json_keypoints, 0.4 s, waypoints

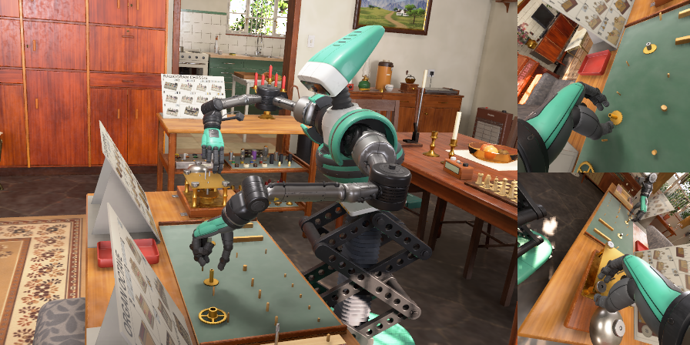R 490 -112 118, 1 -1 -100, -6 100 -1, 31, tips 15 24 124, 24 69 126, 7 69 125, -10 40 66, -22 39 59. L 527 504 63, 0 0 -100, -81 58 0, 30, tips 15 -24 124, 24 -69 125, 6 -69 125, -10 -40 66, -22 -39 60. Base. Camera 603 1579 595, -15 -95 -27, -99 13 8
{"right": {"points": [489.5, -111.0, 237.8, 491.6, -137.2, 118.0, 488.6, -86.6, 117.6], "thumb": [14.9, 23.7, 124.2], "index": [24.1, 69.4, 125.6], "middle": [6.6, 69.3, 125.0], "ring": [-9.9, 40.1, 65.8], "little": [-21.6, 38.6, 59.3]}, "left": {"points": [527.3, 504.2, 183.4, 506.9, 518.5, 63.4, 547.4, 489.6, 63.4], "thumb": [14.6, -24.4, 124.2], "index": [23.7, -69.1, 125.3], "middle": [6.2, -69.0, 124.9], "ring": [-9.6, -40.3, 66.1], "little": [-21.7, -39.3, 59.5]}, "base": [0.0, 0.0, 0.000]}

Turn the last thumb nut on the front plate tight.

{"right": {"points": [490.9, -111.2, 237.2, 510.3, -126.3, 117.0, 470.2, -95.6, 117.3], "thumb": [14.7, 23.8, 124.2], "index": [24.3, 69.8, 125.7], "middle": [6.6, 68.8, 125.1], "ring": [-9.9, 40.1, 65.9], "little": [-21.1, 38.6, 58.9]}, "left": {"points": [527.7, 504.5, 183.0, 507.2, 518.8, 63.0, 547.9, 489.8, 63.1], "thumb": [14.9, -24.7, 124.3], "index": [23.2, -69.1, 125.5], "middle": [6.2, -68.2, 124.7], "ring": [-9.6, -40.3, 65.8], "little": [-21.6, -39.3, 59.6]}, "base": [0.1, 0.0, 0.000]}
